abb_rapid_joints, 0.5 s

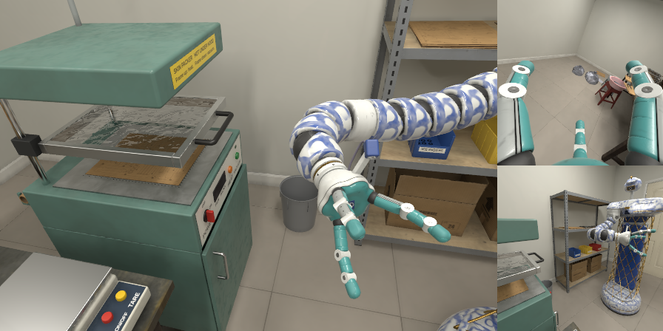R joints 21 24 -28 6 70 -30 20, 659 365 1116, -47 88 -7, 88 46 -15, 142, tips 0 -82 147, 71 41 147, -71 41 147. Torso joints 484. Camera 741 677 1467, 24 -78 -58, -97 -25 -6
MoveAbsJ [21.1,23.9,-27.8,5.5,70.5,-29.6,19.9], vmax, fine, tool0;
g_MoveTo 142.1;
Set_thumb [0.0,-81.8,146.7];
Set_index [70.7,40.7,146.7];
Set_middle [-70.7,40.8,146.7];
Set_torso [484.1];

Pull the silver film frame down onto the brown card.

MoveAbsJ [21.4,24.3,-28.0,5.5,71.1,-29.5,20.4], vmax, fine, tool0;
Set_torso [443.4];
